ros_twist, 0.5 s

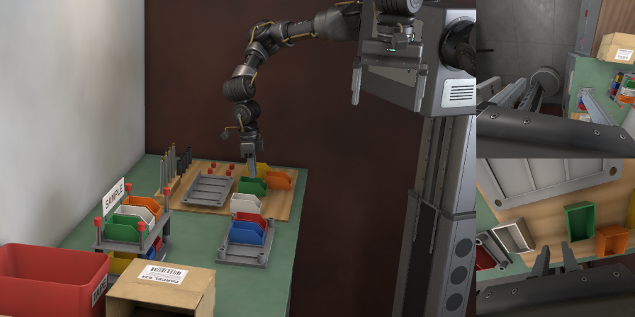R 333 -417 104, -13 8 -99, -51 -86 0, 24. L 400 370 546, 0 0 -100, 76 -65 0, 110. Base. Camera 1140 1410 840, -36 -87 -33, -93 37 4

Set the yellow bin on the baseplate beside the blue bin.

right_twist: {linear: {x: -0.105, y: -0.210, z: -0.017}, angular: {x: 0.03, y: 0.06, z: 0.00}}
right_gripper: {position: 0.024}
left_twist: {linear: {x: 0.000, y: 0.000, z: 0.000}, angular: {x: 0.00, y: 0.00, z: 0.00}}
left_gripper: {position: 0.110}
cmd_vel: {linear: {x: 0.000, y: 0.000}, angular: {z: 0.000}}
